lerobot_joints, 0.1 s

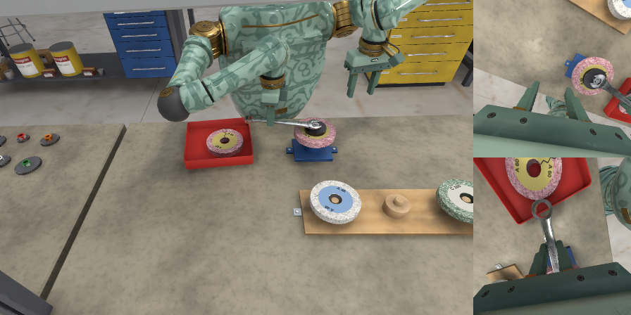R joints 89 30 -69 130 -142 140 158, 354 -104 119, 3 -1 -100, -91 41 -4, 19. L joints 141 37 -114 117 -88 95 -142, 402 147 198, 1 1 -100, -7 -100 -1, 50. Torso joints 296. Base. Camera 1037 -335 678, -70 12 -71, 22 97 -6
{"right_j1.pos": 89.1, "right_j2.pos": 30.3, "right_j3.pos": -68.6, "right_j4.pos": 129.6, "right_j5.pos": -142.1, "right_j6.pos": 140.2, "right_j7.pos": 158.1, "right_grip.pos": 17, "left_j1.pos": 141.2, "left_j2.pos": 36.9, "left_j3.pos": -113.7, "left_j4.pos": 117.5, "left_j5.pos": -88.0, "left_j6.pos": 95.3, "left_j7.pos": -141.9, "left_grip.pos": 46, "t1.pos": 295.7, "forward.pos": 0.0, "left.pos": 0.0, "turn_left.pos": 0.0}

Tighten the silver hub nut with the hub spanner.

{"right_j1.pos": 89.2, "right_j2.pos": 30.0, "right_j3.pos": -68.7, "right_j4.pos": 129.4, "right_j5.pos": -141.9, "right_j6.pos": 140.0, "right_j7.pos": 157.5, "right_grip.pos": 0, "left_j1.pos": 141.3, "left_j2.pos": 37.0, "left_j3.pos": -113.7, "left_j4.pos": 117.5, "left_j5.pos": -87.9, "left_j6.pos": 95.3, "left_j7.pos": -142.0, "left_grip.pos": 46, "t1.pos": 295.7, "forward.pos": 0.3, "left.pos": -0.1, "turn_left.pos": 0.0}
